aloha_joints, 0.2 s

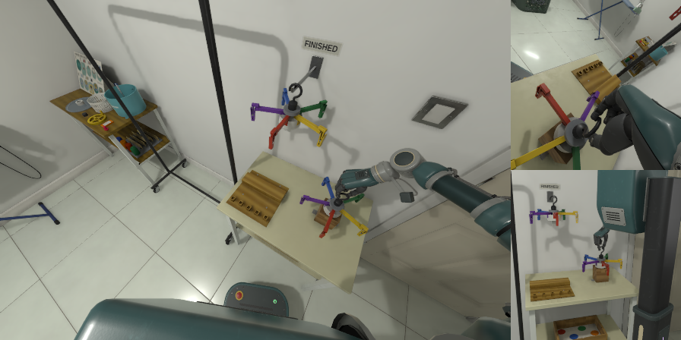R joints 62 67 -80 87 118 -63 -80, 476 -283 214, -2 0 -100, 6 100 0, 10, tips 7 28 124, 17 63 126, 6 44 73, -10 41 66, -21 39 59. Torso joints 841. Base. Camera 126 4 788, 60 8 -80, 13 -99 0
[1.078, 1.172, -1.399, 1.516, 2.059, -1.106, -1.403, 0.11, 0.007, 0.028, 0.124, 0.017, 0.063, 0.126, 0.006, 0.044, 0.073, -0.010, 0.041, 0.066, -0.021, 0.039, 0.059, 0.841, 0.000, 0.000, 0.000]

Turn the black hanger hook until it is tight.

[1.067, 1.194, -1.396, 1.544, 2.052, -1.051, -1.351, 0.00, 0.016, 0.045, 0.120, 0.017, 0.049, 0.121, 0.006, 0.044, 0.070, -0.010, 0.041, 0.063, -0.021, 0.039, 0.057, 0.841, 0.000, 0.000, 0.000]
